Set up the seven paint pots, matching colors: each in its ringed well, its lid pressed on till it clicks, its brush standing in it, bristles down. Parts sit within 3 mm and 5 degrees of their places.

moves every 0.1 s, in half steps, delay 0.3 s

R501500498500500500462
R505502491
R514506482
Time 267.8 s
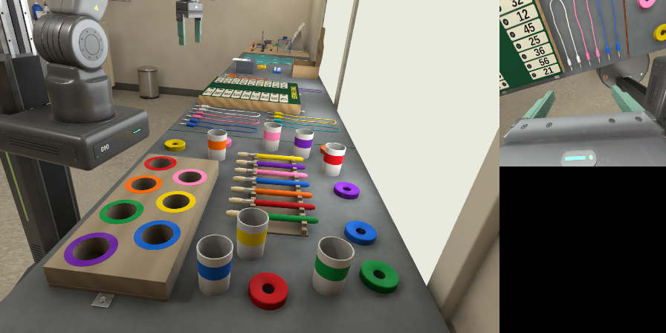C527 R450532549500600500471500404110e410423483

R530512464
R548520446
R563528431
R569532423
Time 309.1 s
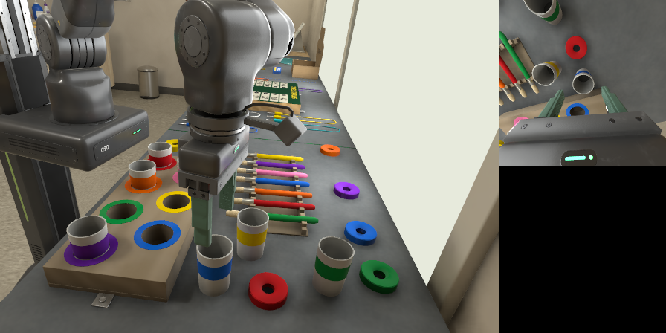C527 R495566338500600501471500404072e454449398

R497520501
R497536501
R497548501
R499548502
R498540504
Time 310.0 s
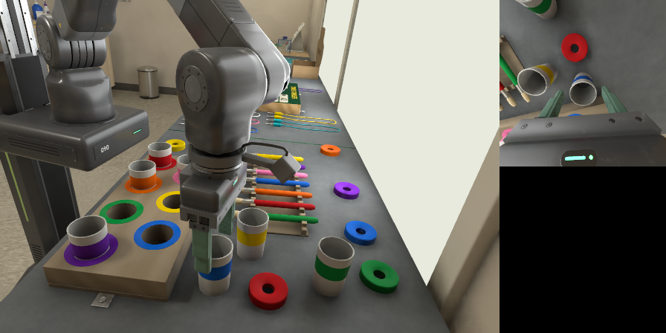C527 R495580338500600501471500404072e459456394

hold
R499498502500500500476
hold
hold
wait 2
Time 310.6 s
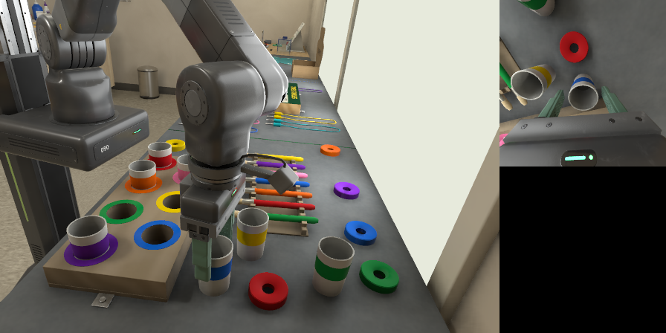C527 R495581338500600501471500404072e459457393

R499498502498500499496
hold
hold
R499488502
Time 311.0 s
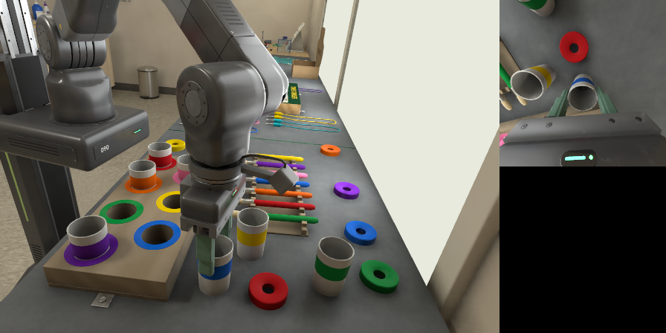C527 R495582338500600500471500404051e459457393

R498474504
R492454507
R483442511
R467440521
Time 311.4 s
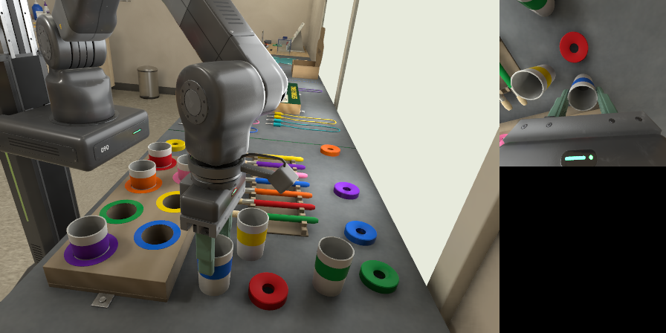C527 R495580338500600500471500404051e458455394

R449450532
R430466543
R421482549
R427496545
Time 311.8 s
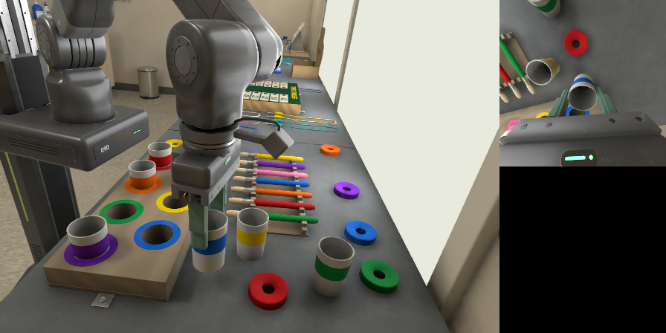C527 R490569341500600500471500404051e451446400

R439504540
R459512526
R477512515
R490510506
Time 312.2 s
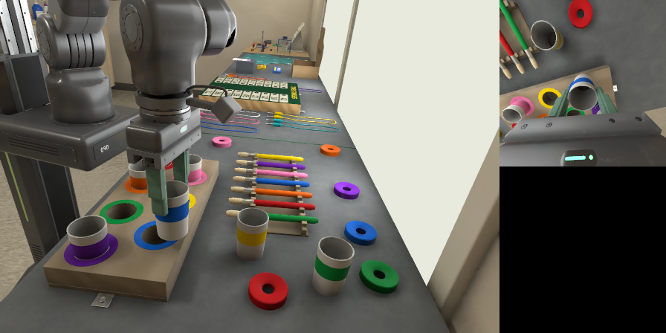C527 R474566351501600500471500404051e443438405

hold
hold
hold
R501510503
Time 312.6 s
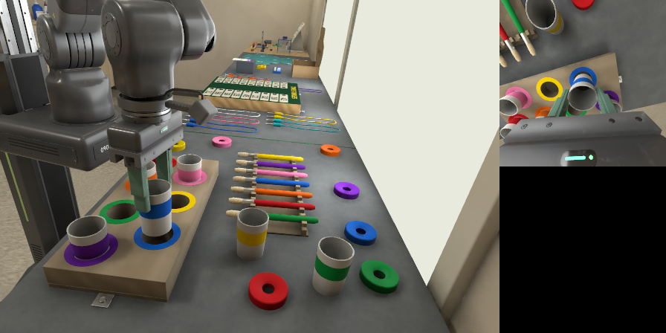C527 R470568353500600500471500404051e442438405

R502526501
R500540500
R497544501
R498536504
R499522502500500500521
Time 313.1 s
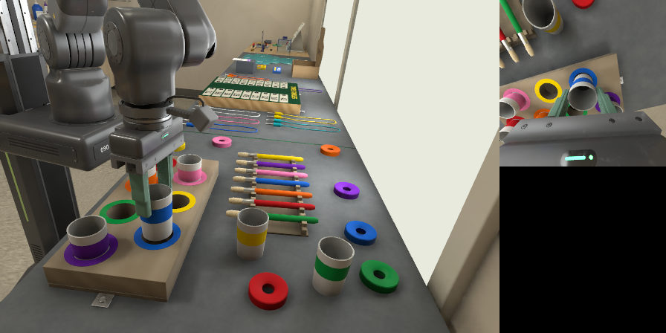C527 R470572353500600500471500404051e445440402

R499510502
hold
hold
hold
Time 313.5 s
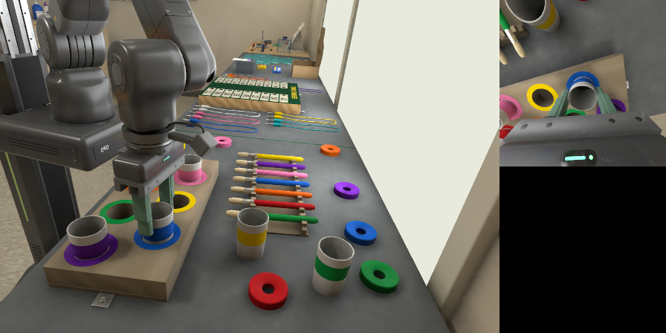C527 R470579353500600500471500404051e447444399

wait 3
R499488502
R499474502
R499458502
R503448504
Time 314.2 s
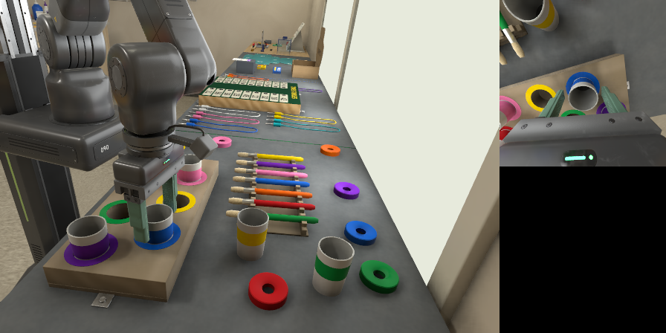C527 R470579353500600500471500404072e447443400

R522456505
R544472507
R568484508
R587488511
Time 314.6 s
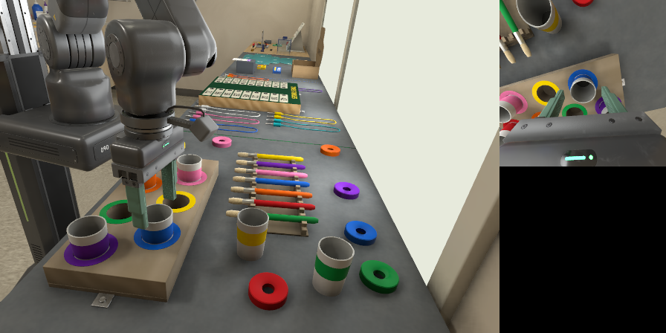C527 R471570353500600500471500404072e444439404

R597492512
R597494512
R591496511
R578496511
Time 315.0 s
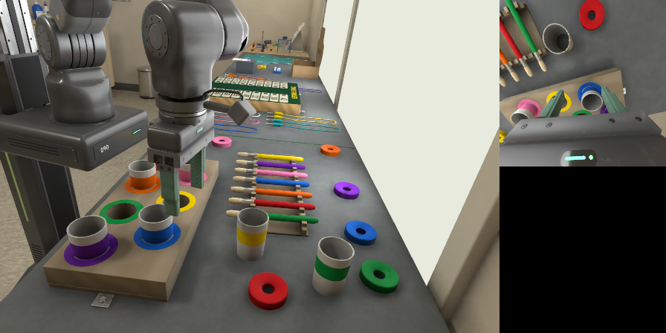C527 R487567355500600500471500404072e451442407

R554496508
R531496505
R514498503
hold
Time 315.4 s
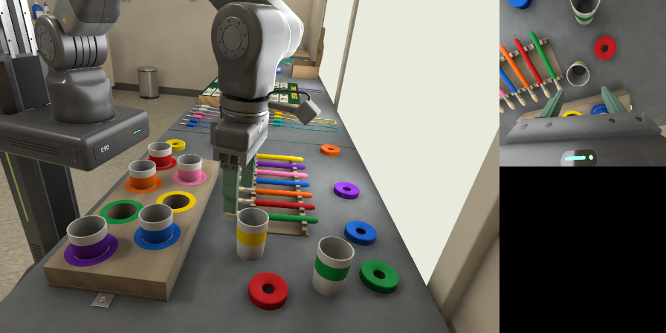C527 R506567357500600500471500404072e460447409

hold
hold
R497506501
R497518501
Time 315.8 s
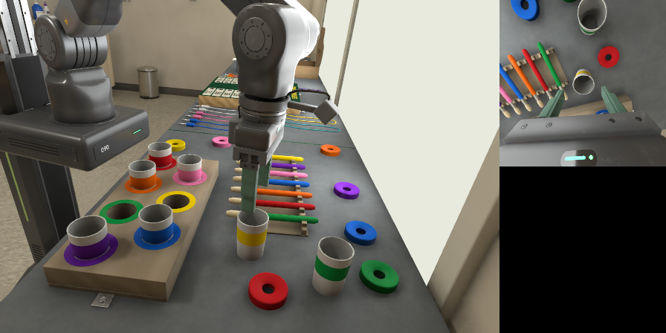C527 R509567357500600500471500404072e460447409

R497538501
R497550501
R499548502
R499540502
R499528502
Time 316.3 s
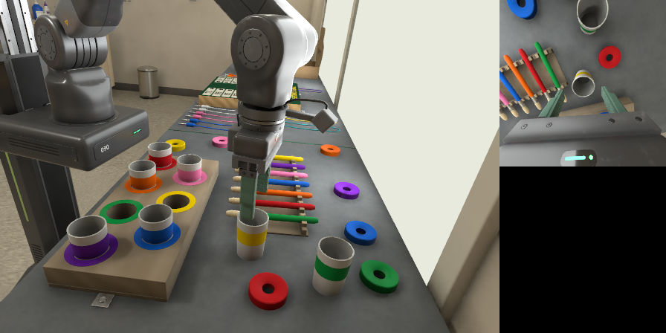C527 R509573357500600500471500404072e463451407

R497518501
R499506502
hold
R499498502500500500476
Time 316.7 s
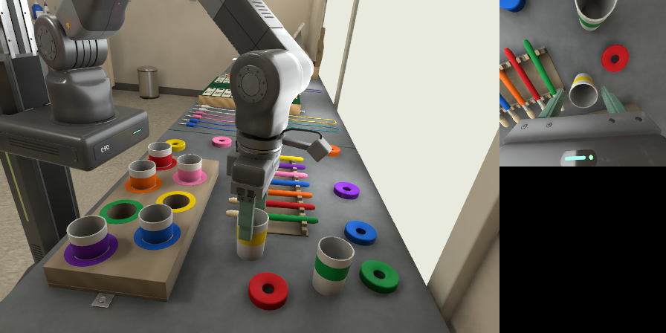C527 R509581357500600500471500404072e466455405

hold
R499500502
hold
hold
hold
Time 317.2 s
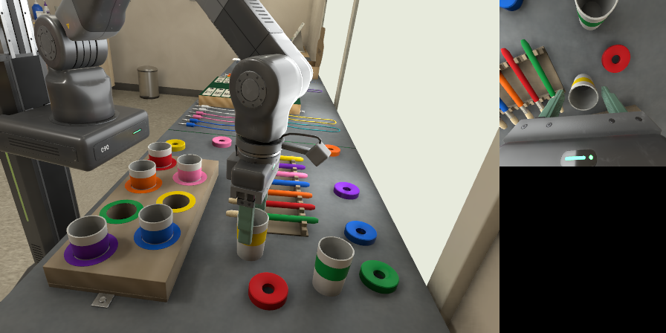C527 R509581357500600500471500404072e466455405

hold
R497498501500500500496
hold
R499498502
hold
R499496502
R499484502
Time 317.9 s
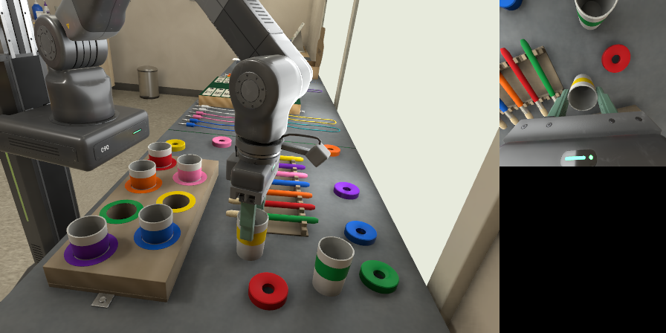C527 R509582357500600500471500404051e466455405

R495470504
R479458514
R458450525
R433452537
R416462549
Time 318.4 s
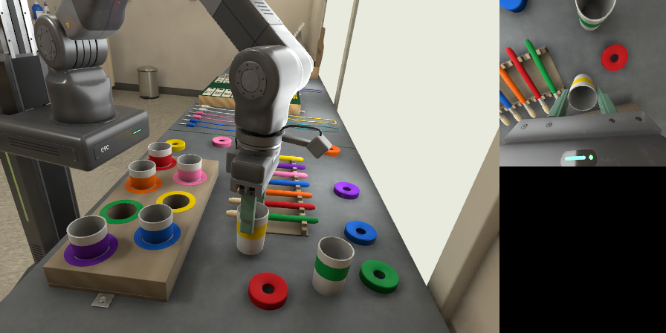C527 R507576358500600500471500404051e463451407

R406474555
R404480554
R411488550
R421494544
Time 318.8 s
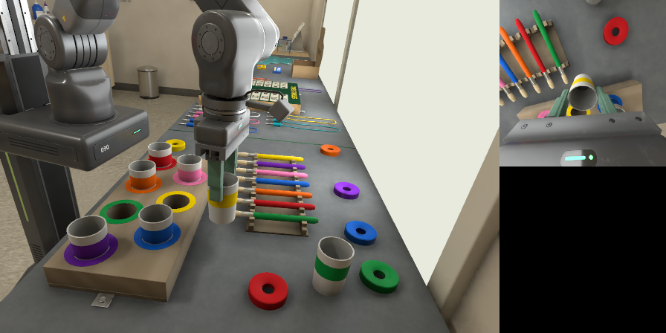C527 R490568368500600500471500404051e451439414

R445504532
R467510519
R486508509
hold
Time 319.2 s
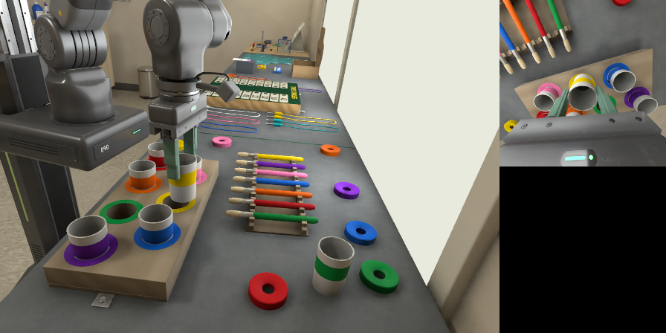C527 R474567377500600500471500404051e442432419

R499500502
hold
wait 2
R500512500
R500526500
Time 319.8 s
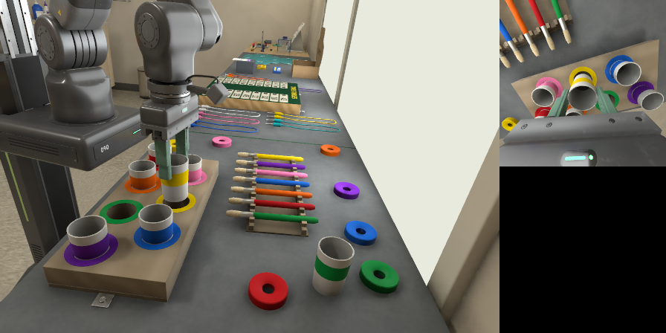C527 R472568378500600500471500404051e442432419

R500540500
R499544502
R499536502
R499522502498500499521
R499510502
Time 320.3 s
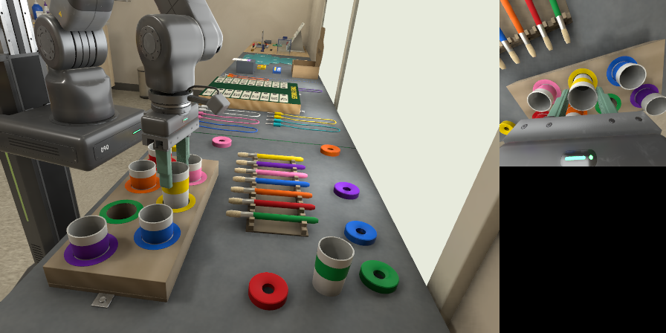C527 R472575378500600500471500404051e448436415

hold
R499500502
hold
hold
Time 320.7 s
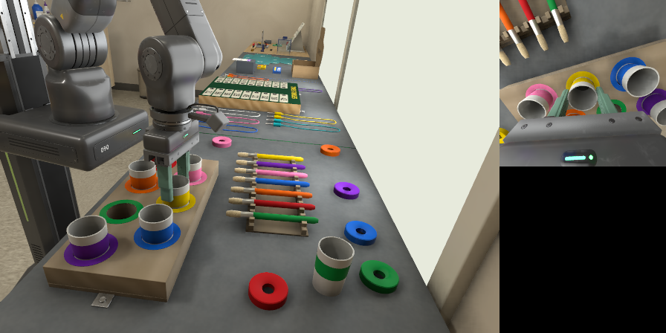C527 R472580378500600500471500404070e450438413

hold
R499486502
R500472500
R500458500
R504452497
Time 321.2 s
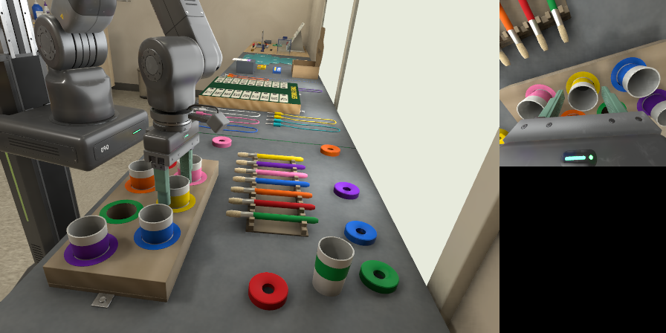C527 R472579378500600500471500404072e450438414

R522460489
R543474477
R566486464
R581490457
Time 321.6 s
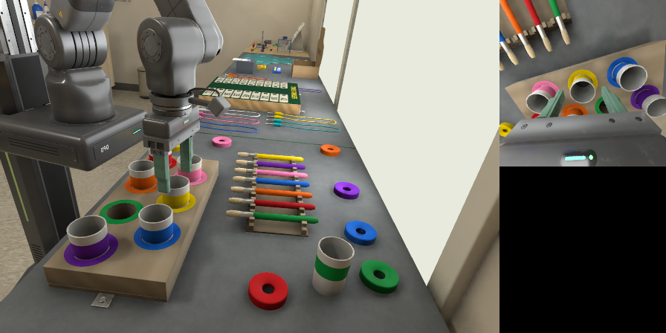C527 R474571377500600500471500404072e445433417

R588492451
R591494450
R591496450
R590496452
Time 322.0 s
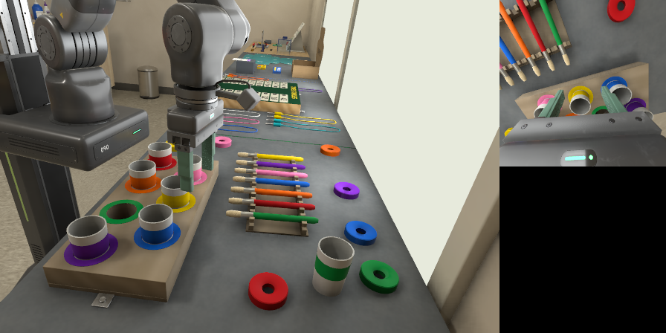C527 R489568369500600500471500404072e452439414

R591496450
R591496450
R589498450
R588498451
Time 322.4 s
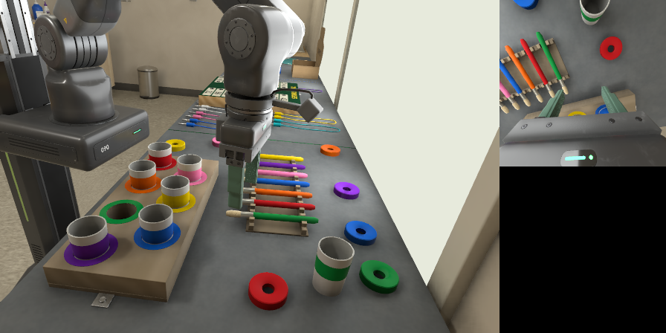C527 R509567358500600500471500404072e462449408

R582498455
R572496461
R552496473
R531498484
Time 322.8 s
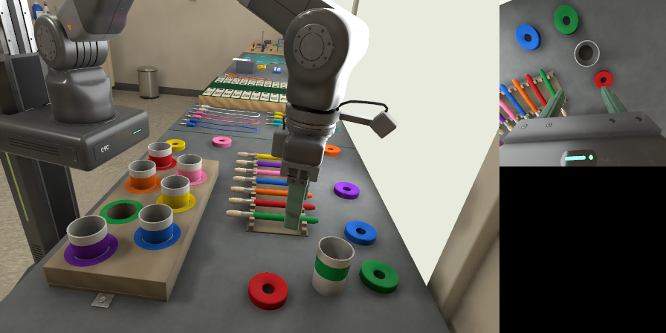C527 R529567347499600500471500404072e472464402

R513498493
R503498499
hold
hold
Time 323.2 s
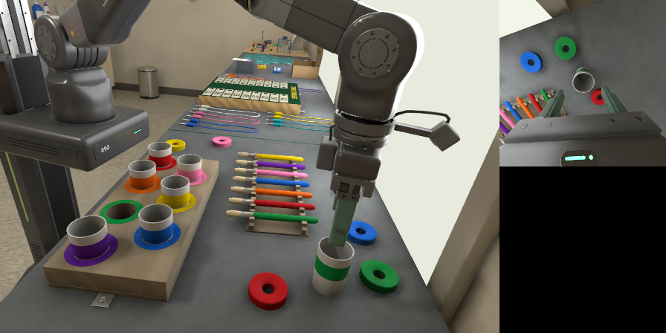C527 R539567341500600500471500404072e477471400

R499506502
R499518502
R497536501
R497548501
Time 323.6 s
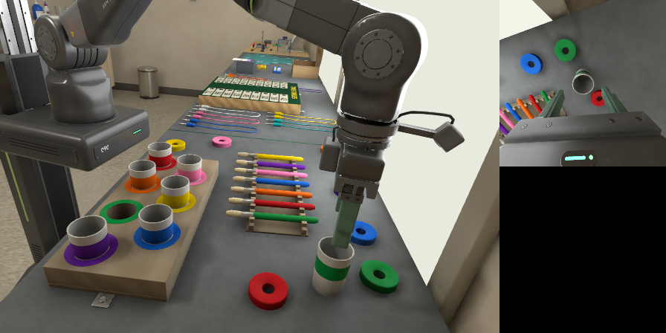C527 R539567341500600500471500404072e477472400

R499548502
R499540502
R499528502
R497518501
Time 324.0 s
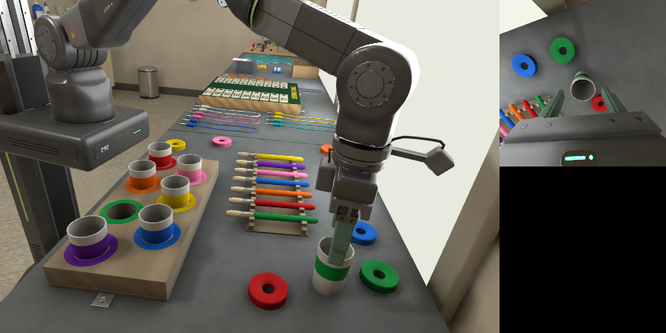C527 R539577341500600500471500404072e479476399

hold
hold
R499498502500500500476
hold
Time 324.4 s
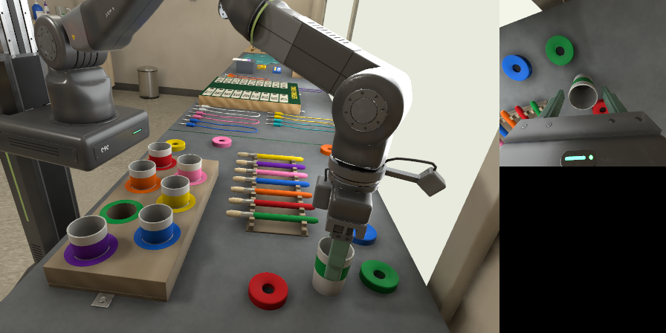C527 R539581341500600500471500404072e480478398

hold
hold
hold
hold
hold
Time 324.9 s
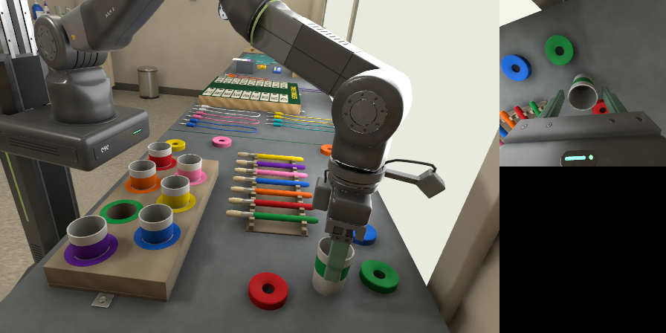C527 R539581341500600500471500404061e480479398

R499498502500500500496
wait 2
R499486502
R495468504
R480446508
R460434513
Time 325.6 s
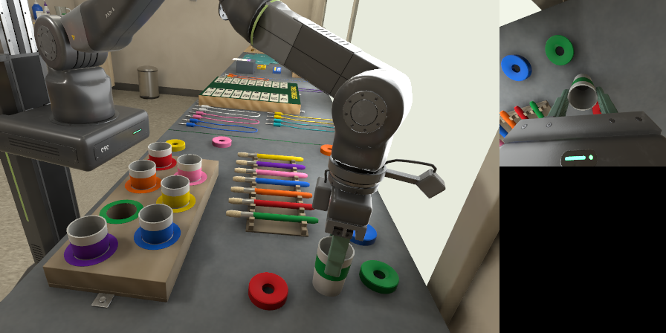C527 R539581341500600500471500404051e480478398

R433434521
R413444529
R402458532
R398468532
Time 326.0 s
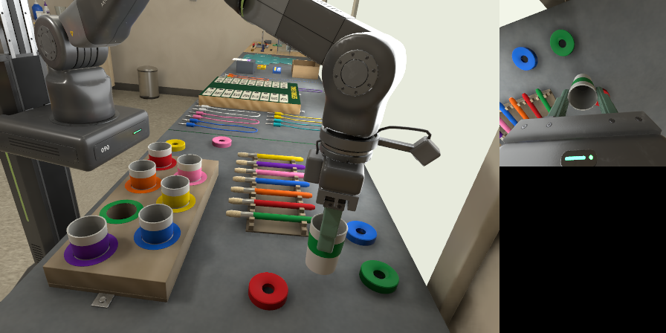C527 R531568343500600500471500404051e473465401

R395474533
R394478535
R392480534
R393480532
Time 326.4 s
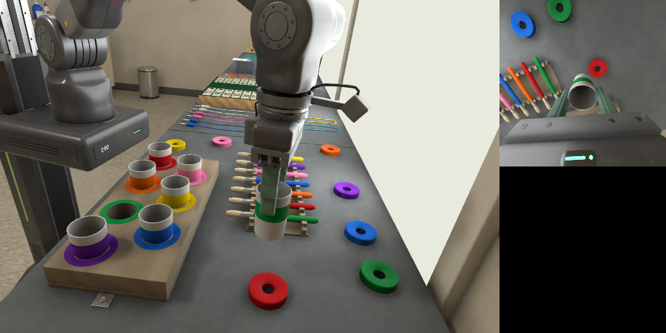C527 R509561350500600500471500404051e459448406

R395480533
R394480535
R394482535
R392490534
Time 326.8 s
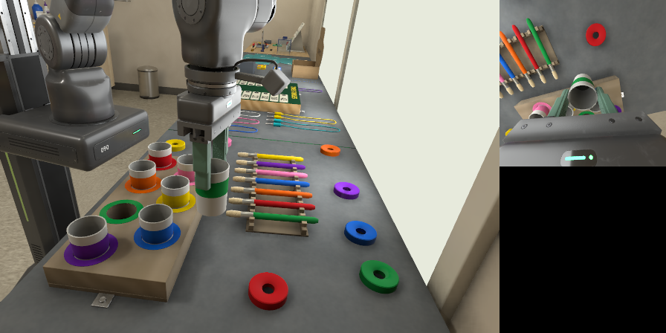C527 R486557357500600500471500404051e445436412

R395504533
R401520530
R422542525
R448556518
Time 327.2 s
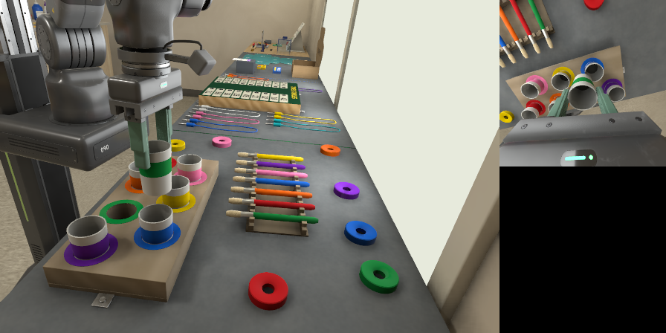C527 R463555364500600500471500404051e431428417

R472550510
R489534503
R498518504
hold
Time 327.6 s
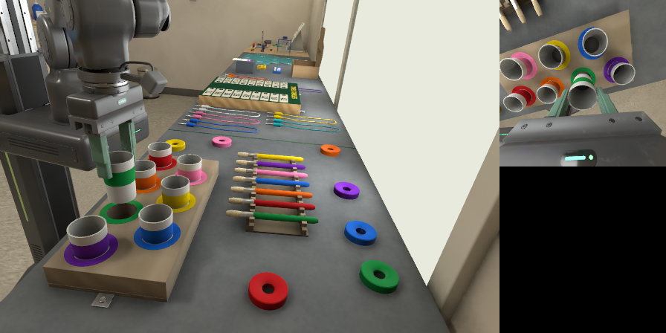C527 R450566367500600500471500404051e431429414

hold
hold
R500512500
R500526500
R500540500
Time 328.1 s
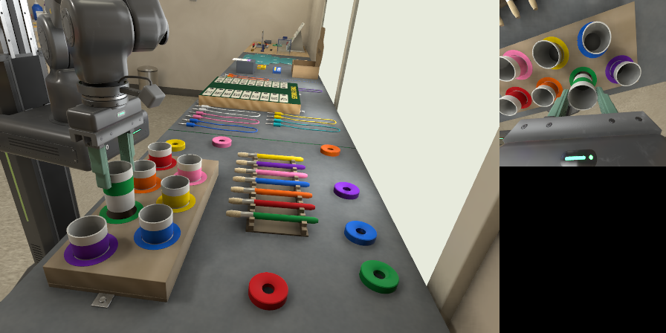C527 R450568368500600500471500404051e432430412

R499544502
R499536502
R499524502500500500521
hold
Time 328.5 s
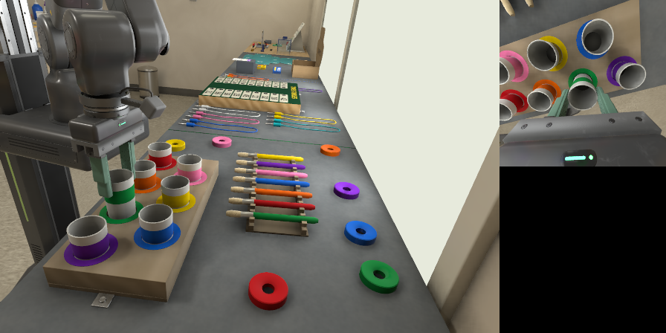C527 R450575367500600500471500404051e437434407

R499502502
hold
hold
hold
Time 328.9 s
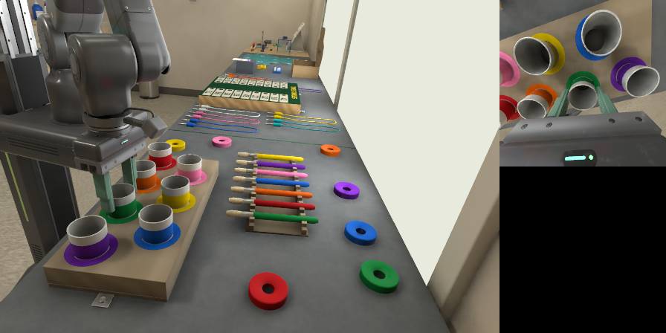C527 R450579367500600500471500404051e439436404

hold
hold
R499486502
R499472502500500500506
R502458501
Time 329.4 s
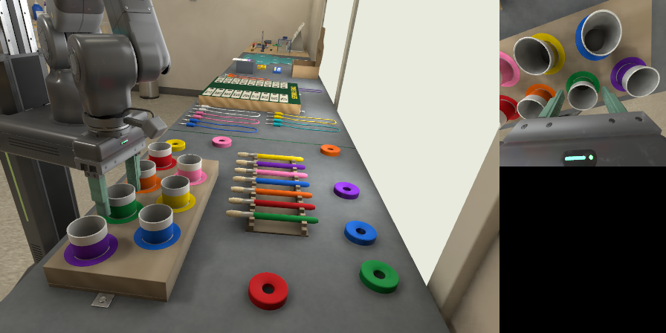C527 R450579367500600500471500404072e439436404

R506452501
R527462496
R552480491
R577494486499500497500
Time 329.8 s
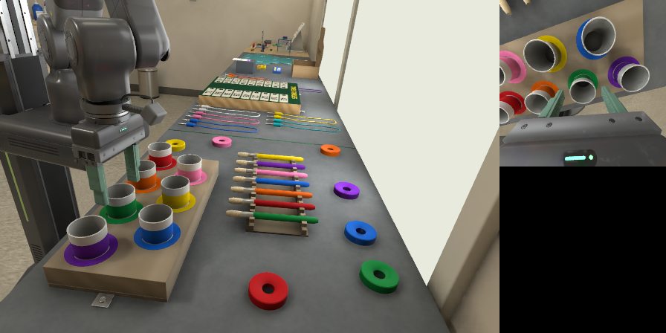C527 R451572367500600500471500404078e435432410

R595498482
R602502481498500495500
R605506480499500493500
R605506480499500493500
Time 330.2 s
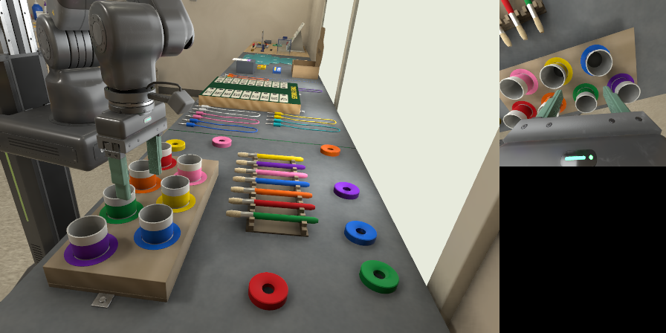C527 R466569364501600500471500404078e440434411

R606506478497500494500
R606506478497500494500
R605506480497500492500
R605506480
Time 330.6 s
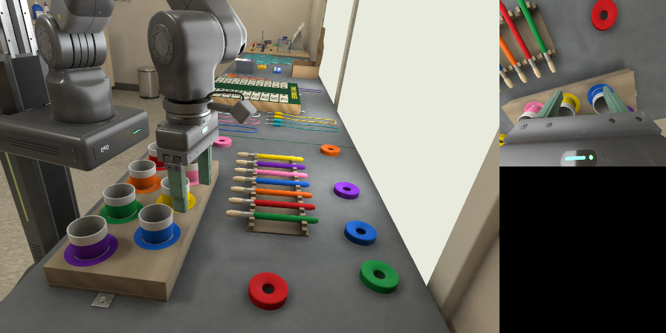C527 R490571359505600499471500404078e451441409

R603506479498500495500
R605506480497500492500
R605506480497500492500
R605506480498500495500
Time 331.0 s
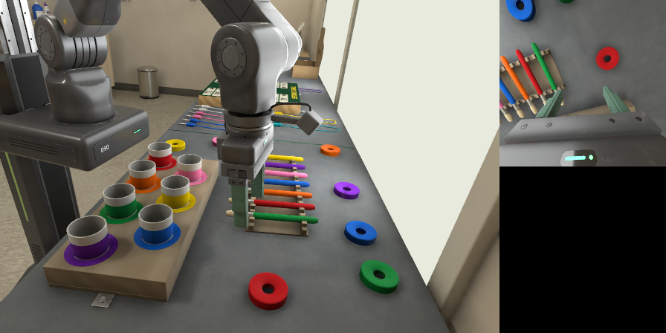C527 R513572355509600498471500404078e462450407

R604508477498500495500
R603508479497500492500
R602510481497500492500
R595514482
